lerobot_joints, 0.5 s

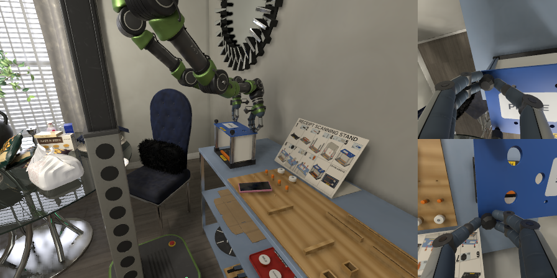R joints -21 41 48 -27 -100 -67, 656 -27 231, 1 19 -98, 7 98 19, 18, tips 0 -18 145, 12 17 146, -12 18 147. L joints 2 41 47 26 -100 66, 691 222 231, 8 19 -98, -39 -90 -20, 18, tips 0 18 145, 12 -16 146, -12 -17 147. Torso joints 831. Base. Camera -84 -915 582, 42 84 -34, 89 -45 -2
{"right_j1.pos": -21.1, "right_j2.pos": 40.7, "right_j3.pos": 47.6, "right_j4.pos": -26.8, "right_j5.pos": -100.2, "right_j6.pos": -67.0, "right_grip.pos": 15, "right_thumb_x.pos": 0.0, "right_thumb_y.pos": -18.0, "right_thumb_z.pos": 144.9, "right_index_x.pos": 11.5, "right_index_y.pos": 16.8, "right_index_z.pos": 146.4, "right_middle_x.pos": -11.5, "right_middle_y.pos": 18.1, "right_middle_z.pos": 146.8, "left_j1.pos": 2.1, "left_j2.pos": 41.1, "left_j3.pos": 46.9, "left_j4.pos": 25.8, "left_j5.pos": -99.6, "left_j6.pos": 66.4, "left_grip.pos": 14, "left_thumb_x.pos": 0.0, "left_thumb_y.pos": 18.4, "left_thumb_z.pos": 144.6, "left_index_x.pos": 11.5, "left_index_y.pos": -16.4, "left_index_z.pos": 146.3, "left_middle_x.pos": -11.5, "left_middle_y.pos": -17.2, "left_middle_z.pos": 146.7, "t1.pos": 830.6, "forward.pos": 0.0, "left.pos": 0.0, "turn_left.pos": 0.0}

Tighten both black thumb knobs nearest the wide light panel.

{"right_j1.pos": -18.6, "right_j2.pos": 46.2, "right_j3.pos": 37.5, "right_j4.pos": 2.1, "right_j5.pos": -113.4, "right_j6.pos": 4.2, "right_grip.pos": 3, "right_thumb_x.pos": 0.0, "right_thumb_y.pos": -9.1, "right_thumb_z.pos": 141.7, "right_index_x.pos": 11.5, "right_index_y.pos": 11.1, "right_index_z.pos": 144.8, "right_middle_x.pos": -11.5, "right_middle_y.pos": 11.3, "right_middle_z.pos": 144.2, "left_j1.pos": -0.1, "left_j2.pos": 45.6, "left_j3.pos": 38.7, "left_j4.pos": -2.7, "left_j5.pos": -112.8, "left_j6.pos": -5.3, "left_grip.pos": 3, "left_thumb_x.pos": 0.0, "left_thumb_y.pos": 11.8, "left_thumb_z.pos": 142.8, "left_index_x.pos": 11.5, "left_index_y.pos": -10.7, "left_index_z.pos": 145.1, "left_middle_x.pos": -11.5, "left_middle_y.pos": -10.6, "left_middle_z.pos": 144.8, "t1.pos": 830.5, "forward.pos": 0.0, "left.pos": 0.0, "turn_left.pos": 0.0}
